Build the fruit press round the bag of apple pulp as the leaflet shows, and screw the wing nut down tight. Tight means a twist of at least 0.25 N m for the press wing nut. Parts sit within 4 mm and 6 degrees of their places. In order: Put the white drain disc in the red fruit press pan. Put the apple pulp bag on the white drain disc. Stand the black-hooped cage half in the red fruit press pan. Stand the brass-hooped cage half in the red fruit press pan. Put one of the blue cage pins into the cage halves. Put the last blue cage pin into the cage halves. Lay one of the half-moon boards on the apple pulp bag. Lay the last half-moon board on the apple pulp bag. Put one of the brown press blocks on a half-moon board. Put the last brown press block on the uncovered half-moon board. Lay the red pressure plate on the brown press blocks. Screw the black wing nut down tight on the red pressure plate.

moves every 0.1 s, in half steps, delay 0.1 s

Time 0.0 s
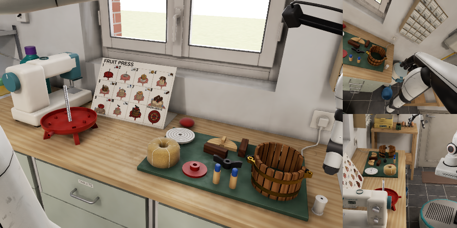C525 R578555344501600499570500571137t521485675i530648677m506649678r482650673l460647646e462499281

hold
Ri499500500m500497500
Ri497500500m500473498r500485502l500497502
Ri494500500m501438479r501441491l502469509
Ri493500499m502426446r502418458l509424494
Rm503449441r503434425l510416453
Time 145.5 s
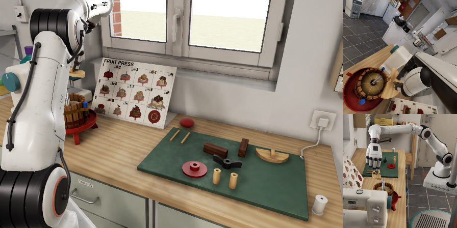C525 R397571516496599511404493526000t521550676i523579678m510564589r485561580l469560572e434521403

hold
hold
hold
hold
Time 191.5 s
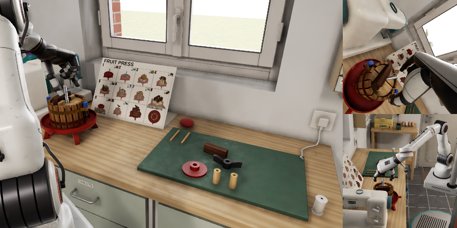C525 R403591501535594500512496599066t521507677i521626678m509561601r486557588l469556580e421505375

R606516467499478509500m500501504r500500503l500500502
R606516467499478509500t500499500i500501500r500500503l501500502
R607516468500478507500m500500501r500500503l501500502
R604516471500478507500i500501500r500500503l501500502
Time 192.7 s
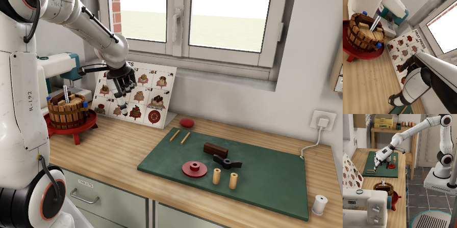C525 R459601486520598509470497595069t521505677i521628678m509562605r486557594l470556585e439499357

R581512476499482506500i500501500
R593514476497480505500
R601518474497478505500t500499500
R605518472496478507500
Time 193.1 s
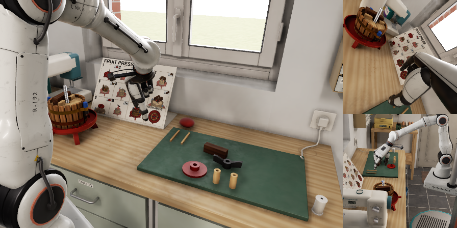C525 R478604481514598511456497590070t521505677i521629678m509562605r486557594l470556585e446500362

R606518470496478507500i500501500
R608518471495478504500
R606520470495478504500t500499500
R606520470494478506500
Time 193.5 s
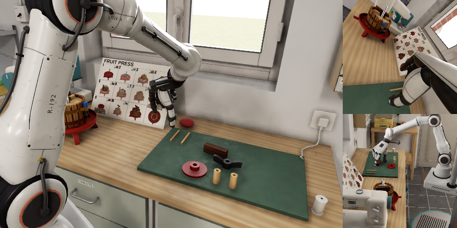C525 R501608475507599510441496581071t521504677i521629678m509562605r486557594l470556585e459506371

R606520470492478505500t500499500i500501500
R605520472492476505500
R605520472492476505500t500499500
R604520471492478502500
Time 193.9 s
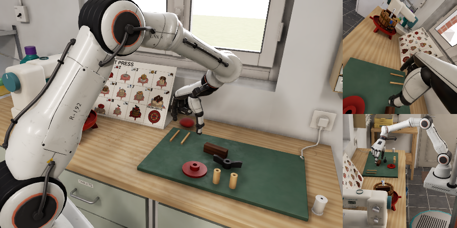C525 R524613468501600507428496569072t521503677i521630678m509562605r486557594l470556585e478518380

R601520471492478502500
R591518475492480502500
R578516481493484500500t500499500i500501500
R553510486496488500500
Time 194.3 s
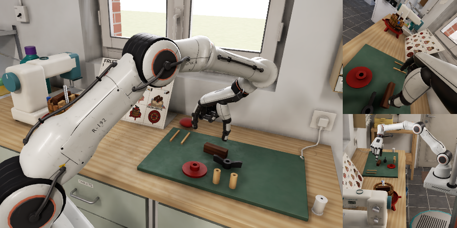C525 R544616463498600503418497557073t521502677i521630678m509562605r486557594l470556585e494536385

R530506490496494500500
R512502496
hold
hold
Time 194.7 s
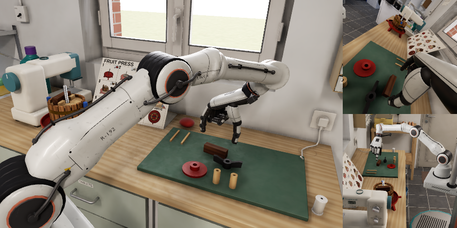C525 R549617462498600502417497555074t521502677i521631678m509562605r486557594l470556585e498541387

hold
hold
hold
R496500500
hold
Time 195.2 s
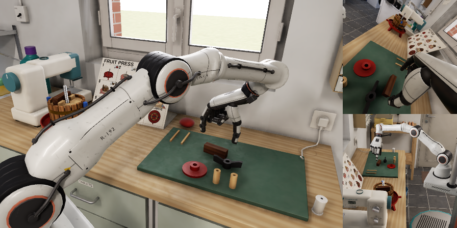C525 R549617462498600501417498555074t521502677i521631678m509562605r486557594l470556585e497541387

R497498498
hold
hold
hold
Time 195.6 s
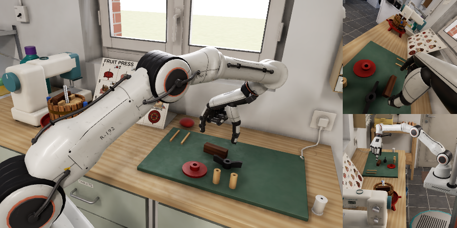C525 R548617462498600501417498555074t521502677i521631678m509562605r486557594l470556585e497541387

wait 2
R498522499500498500500
R497542498
R497550498
R497538498
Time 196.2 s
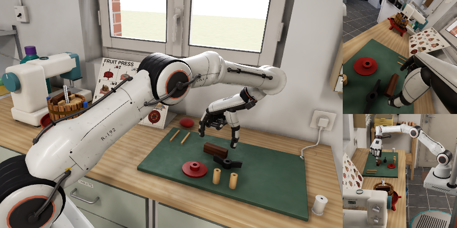C525 R548625462498600501416498555074t521502677i521631678m509562605r486557594l470556585e498543388

R497532498
R498528499t500501500i500498500
R498518499t500503500i500496500
R499506497
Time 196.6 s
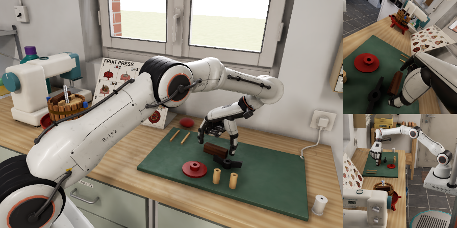C525 R548631462498600501416498555071t521503677i521629678m509562605r486557594l470556585e499545388

R499498497t500503500i500496500
Rt500503500i500496500
Rt500503500i500496500
Rt500503500i500496500
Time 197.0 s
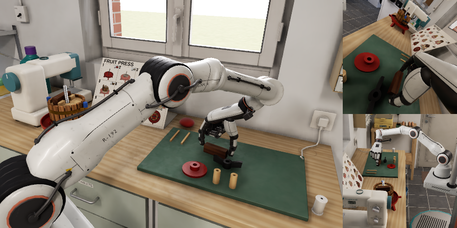C525 R548631462498600501416498555065t521506677i521624678m509562605r486557594l470556585e499544388

Rt500503500i500496500
Rt500503500i500496500
Rt500503500i500496500
Rt500499500i501500500
Rt501507500i501492500m500500498r500500498l500500498
Rt501517499i501484499m500500495r500500496l500500496
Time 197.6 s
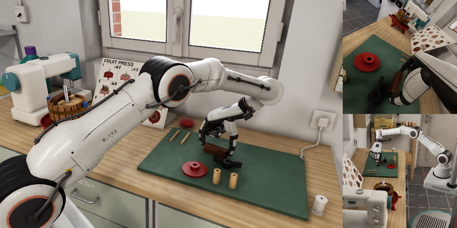C525 R548631462498600501416498555061t521509677i522619678m509562605r486557593l470556584e499544388

R498492499t501523499i501478498r500500496l501500496
R498468499m500500495r500500496l501501496
R491442499500502500500t501524498i502476497m500500496r500500496l501501496
R465432506500510500500m500500496r500501496
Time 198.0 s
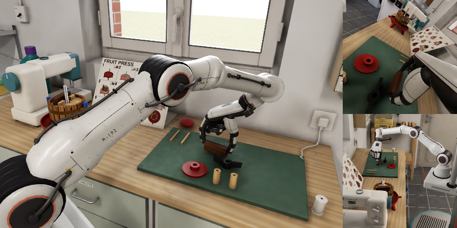C525 R547625462498600501417498555058t521511677i521618678m509562598r486557587l470557579e497541387

R436436516500518500500t501525498i502476498m501500496r500501496l500501497
R415448522500524500500i502477498m501500496r500501496l500501497
R404460525500528500500m500500496r499501496l500501497
R402468524500530500500m500501496l500501497
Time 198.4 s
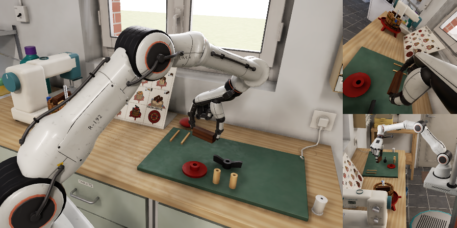C525 R530614467499600501427498569058t521511677i522618678m509562593r486558582l470558575e483523383

R400468524502530501500r499502498
R400468524502528501500m500502498r500502498l500501498
R397468525502528501500
R400468524502530501500
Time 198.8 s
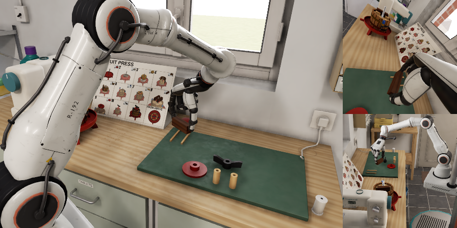C525 R508608473499600501445498583059t521511677i522618678m509564589r486560580l469559572e466510375

R400468524502530501500
R400468524502528501500
R400468524501528498500
R400468524501528498500
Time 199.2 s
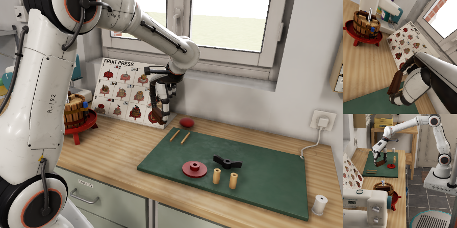C525 R487601479499600501465498594059t521511677i522618678m509564589r486560580l469559572e451502367

R400468524503528499500
R400468524502530501500
R401468525502528501500
R407470524503526499500
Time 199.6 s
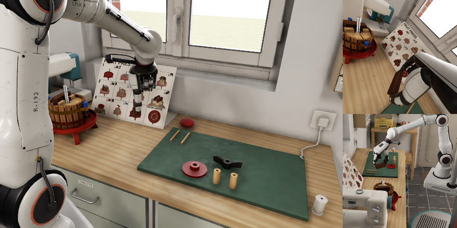C525 R465595485500600502487498599059t521511677i522618678m509564589r486560580l469559572e441499359

R413472521501526498500
R417472519502524501500
R419474520502524501500
R419478520502524501500
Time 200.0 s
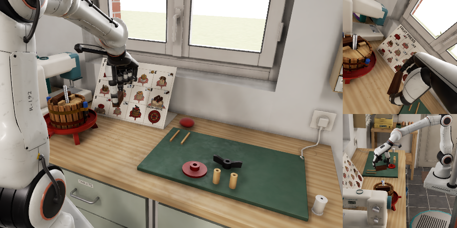C525 R446590490501600503506497600059t521511677i522618678m509564589r486560580l469559572e437498356

R416482521500524500500
R412486520500524500500
R405492523502518501500
R402500524
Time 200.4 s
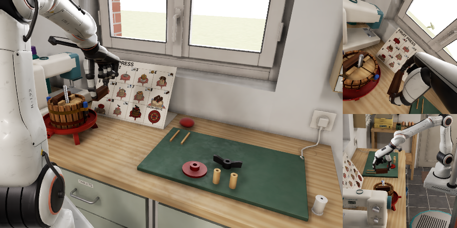C525 R427587495501600503523497597059t521511677i522618678m509564589r486560580l469559572e433499360

R402508524
R403514522
R423516518
R442512513
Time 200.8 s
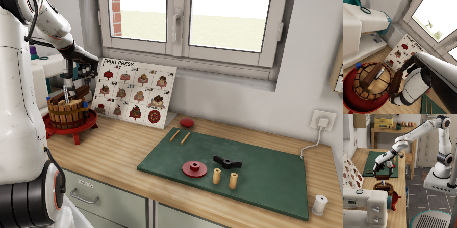C525 R406590501501600503523497597059t521511677i522618678m509564589r486560580l469559572e428501368

R470504507
R491500499
hold
hold
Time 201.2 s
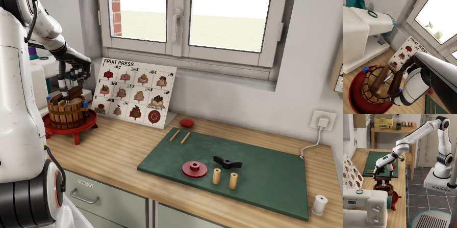C525 R402591502501600503523497597059t521511677i522618678m509564589r486560580l469559572e427502370

hold
hold
R504498498
hold
R504498498
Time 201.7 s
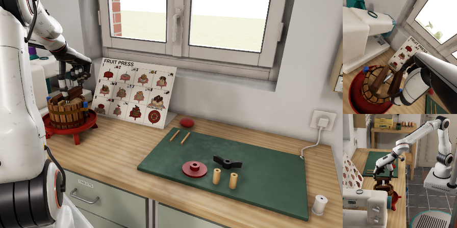C525 R402591502501600503523497597059t521511677i522618678m509564589r486560580l469559572e427502370

hold
R502496497498502499500
Rt502525498r499501499
R501498498500500500500
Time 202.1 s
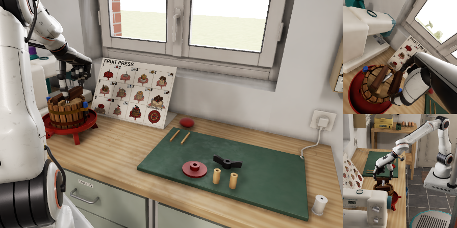C525 R403591502501600502524497597059t521511677i522618678m509564589r486560579l469559572e427502370

hold
R501498498
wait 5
R487506499503500499500
R474516500
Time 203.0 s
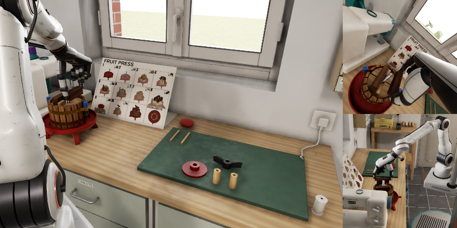C525 R403591502501600503524497597059t522511677i522618678m509564589r485561579l469559572e427502370

R478522501503500499500
R491520499
R499518497
R501518498
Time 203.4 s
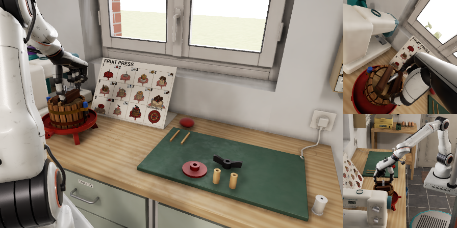C525 R398596502501600504524495597059t522511677i522618678m509564589r485561579l469559572e425503372

hold
R499502497
hold
hold
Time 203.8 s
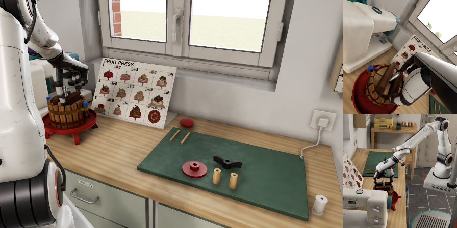C525 R398598502501600504524495597059t522511677i522618678m509564589r485561579l469559572e425503372

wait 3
Rt501512500i501488500
R501496498t500501500i500499500
R501494498t500499500i500501500
Rt500499500i500501500
R501492498t500498500i500501500
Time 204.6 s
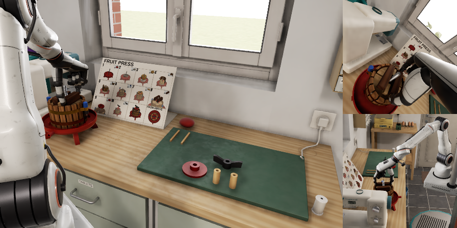C525 R398597502501600504524495597063t522509677i522620678m509564589r485561579l469559572e425503372

R502486497t500498500i500502500
R506464494t500496500i500506500m500498506r500498505l501498505
R515448491t499500500i500503500m500498510l500498504
R548466476500498500500t500502500m500498510r500498509l501497508
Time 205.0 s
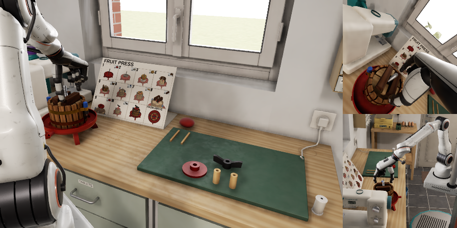C525 R400590502501600505524495597067t522506677i522625678m509562595r485559583l469558575e426502369

R582502457500496500500t500503500i500498500m500500510r500498511l501498509
R597518447500496500500t500502500i500498500r500499508
R597520447500496500500t500508500i500492500m500500501r500500501l501500501
R596522449500494500500t500504500i500497500m500500501r500500501l501500501
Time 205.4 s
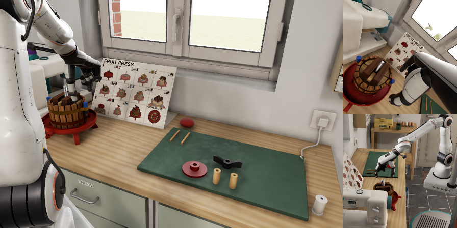C525 R419593492501600505520495598060t522511677i522621678m509562605r486557593l470556584e432499358

R596522449498494499500t500506500i500495500m499500500r501500500l501500500
R597522447498496499500t500501500i500499500m500500501r500500501l500500501
R596522449498496499500t500504500i500495500
R596520449500496500500t500510499i500489499m500500496r500501497l500501497
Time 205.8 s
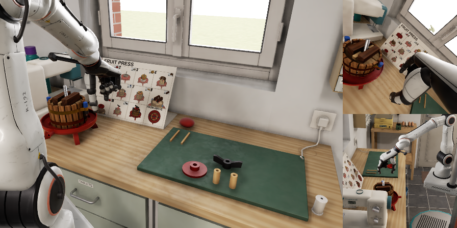C525 R440598481501600505516495599053t522515677i522616678m509562605r486557593l470555584e435497348

R598520449500496500500t500503500i500498500m500500501r500500501l500500501
R596522449498496499500
R596524449498494499500t500499500i500502500r500500502
R596522449498494499500t500501500l501500500
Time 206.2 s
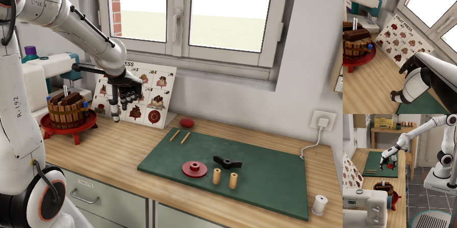C525 R461603470500600505512495599047t522519677i522613678m509562606r486557594l469555585e436497343

R598520449499494497500t500502500i500498500
R597522447t500503500i500498500m500500499r500500499
R596524449498496499500t500507500i500493500m500500497r500500497l500500498
R596524449498494499500t500501500i500499500m499500500r500499500l501500500
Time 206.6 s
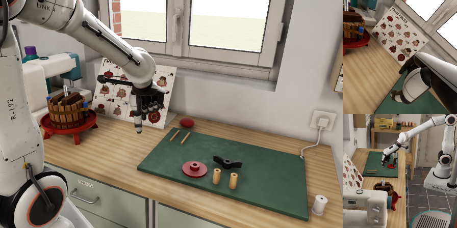C525 R482608459500600505508495600041t522524677i522609678m509562604r486557593l470555584e437497345

R597524450498494499500t500507499i500493499m500500499r500500499l500500499
R598524449498494499500t500501500i500499500m500500502r500500501l500500501
R596524449499494497500t500503500i500496500m501500500
R594524448499496497500t500500501i500500501m500500501
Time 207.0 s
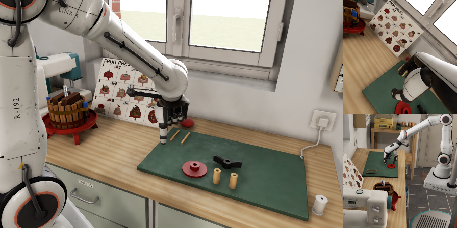C525 R503614448500600506504494600035t522527676i522605678m509562605r486557593l470555584e444498350

R593522450498496499500t500504500i500496500m500500499
R586522453498496499500t500502500i500499500m500500501
R577520461498496499500t500504499i500496499m500500499r500500499l500500499
R554512470t499500500i499500500m500500501r500500501l501500500
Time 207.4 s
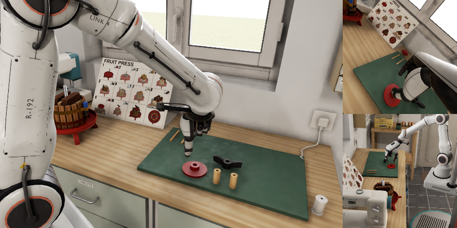C525 R522618438499600506500494600031t522530676i522602678m509562605r486557593l470555584e455500355

R533506481t500499500r500500501
R514502490l500500501
hold
R498498499499498497500
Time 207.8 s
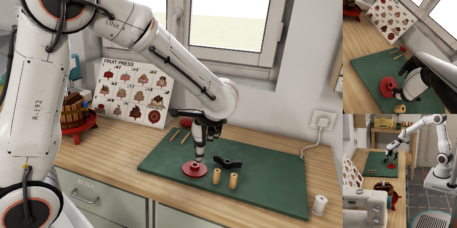C525 R527620435499600505500495600032t521530676i521603678m509561605r486557594l470555585e458501355

hold
R498498499500500500500
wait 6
R497500501
hold
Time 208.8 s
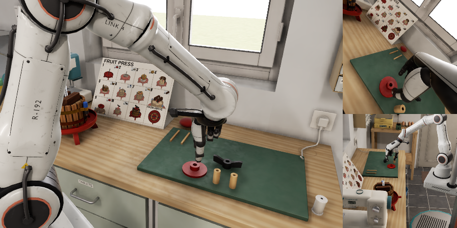C525 R527619435500600505499495600032t521530676i521603678m509561605r486557594l470555585e458501355

hold
hold
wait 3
R498520496
R496540495498500499500
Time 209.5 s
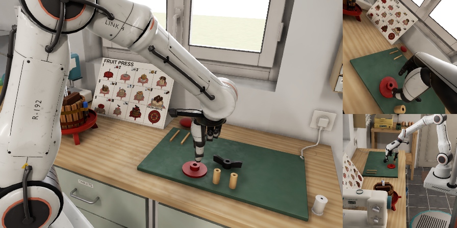C525 R526621435500600505499495600032t521530676i521603678m509561605r486557594l470555585e458501356

R496546495
R498540496
R499534497
R499528497t500502500i500497500
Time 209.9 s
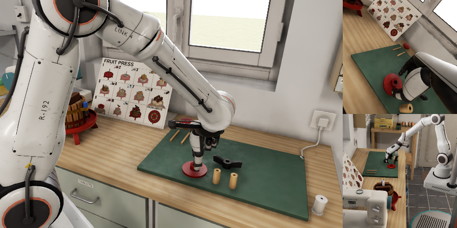C525 R526631435500600504499496600032t521530676i521603678m509561605r486557594l470555585e463503358

R499516497t500505500i500495500
R499508497i500495500
R498500499t500504500i500495500
Ri500495500
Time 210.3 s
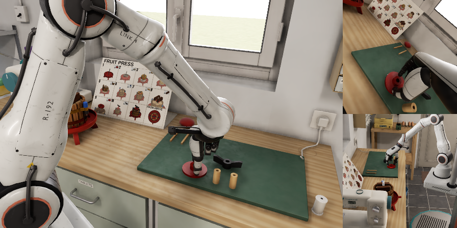C525 R526633435500600504499496600025t522533676i521598678m509561605r486557594l470555585e464504359

Rt500504500i500495500
Rt500504500i500495500
Rt500504500i500495500
R500498500t500504500i500499500
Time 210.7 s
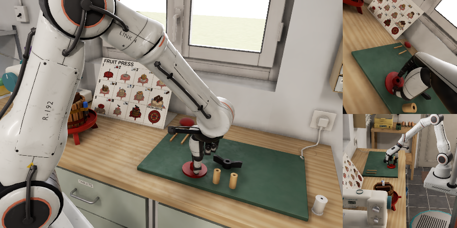C525 R526633435500600504499496600019t522537677i521593679m509561605r486557594l470555585e464504359

Rt500504500
Rt500504500
Rt500504500
Rt500501500i500497500
Rt500510498i501488497m500500498r500500498l501500498
Rt501520494i503478493m500499495r500500496l501501496
Rt502527491i504473490r500500496
